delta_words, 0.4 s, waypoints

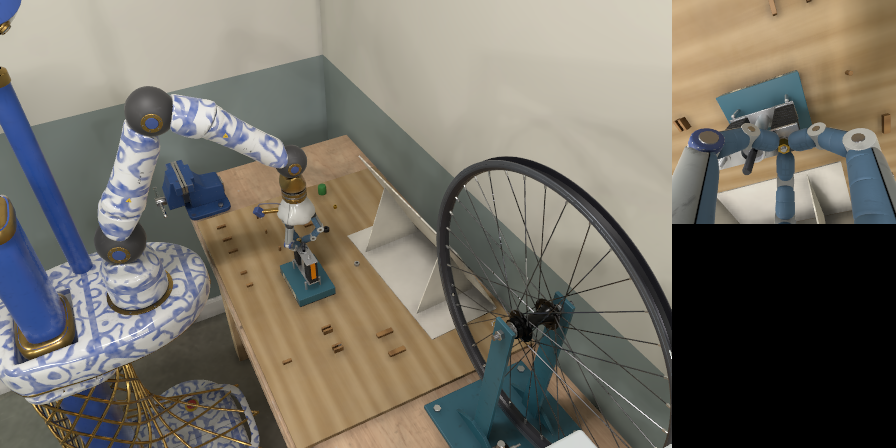R -136 1009 1080, 0 100 0, 38 1 92, 12, tips 0 -14 132, 12 7 133, -11 8 133. Base. Camera 1140, -3 66 75, 100 4 0

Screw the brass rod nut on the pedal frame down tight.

R left 1 ccw 22 open 2t500499500i501500500m499501500 B500500500
